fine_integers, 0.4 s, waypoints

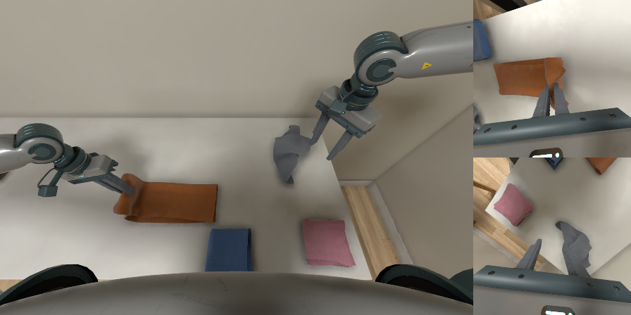R 460 -252 1058, 0 0 -100, 83 56 0, 55. L 384 360 925, 1 -25 -97, -3 97 -25, 10. Base. Head 0 55. Camera 126 1 1489, 57 0 -82, 0 -100 0
46019,-25190,105775,-14793,-27704,-16,5507,38440,35998,92491,-476,31089,-3993,1002,0,0,0,-1,9605

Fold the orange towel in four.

46024,-25123,105816,-14793,-27705,-24,5507,38439,28998,95491,-243,31274,-2213,655,-26,1,1,-1,9594
